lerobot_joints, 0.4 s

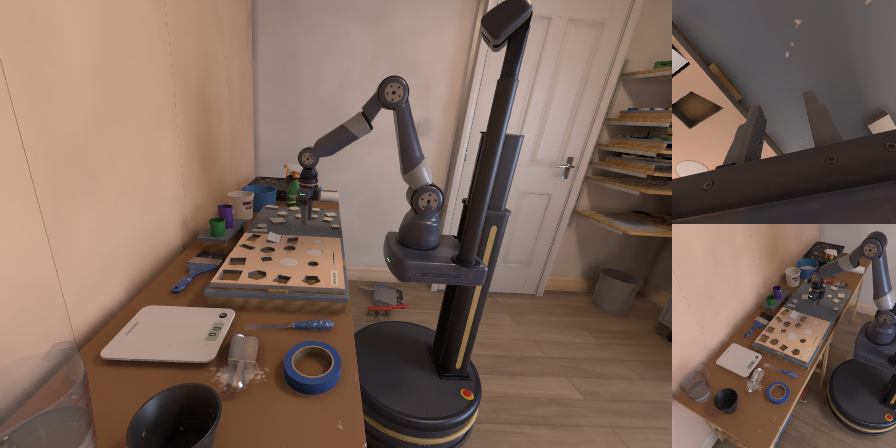R joints 3 30 95 1 54 11, 475 -20 113, 0 1 -100, -25 -97 -1, 40. Torso joints 433. Base. Camera 414 1051 484, -4 -94 -34, -100 2 7
{"j1.pos": 3.1, "j2.pos": 30.5, "j3.pos": 95.2, "j4.pos": 0.6, "j5.pos": 54.2, "j6.pos": 11.2, "grip.pos": 36, "t1.pos": 432.5, "forward.pos": 0.0, "left.pos": 0.0, "turn_left.pos": 0.0}

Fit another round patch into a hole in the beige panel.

{"j1.pos": 17.0, "j2.pos": 31.0, "j3.pos": 94.2, "j4.pos": 0.1, "j5.pos": 54.5, "j6.pos": -1.0, "grip.pos": 36, "t1.pos": 432.6, "forward.pos": 0.0, "left.pos": -0.1, "turn_left.pos": 0.0}
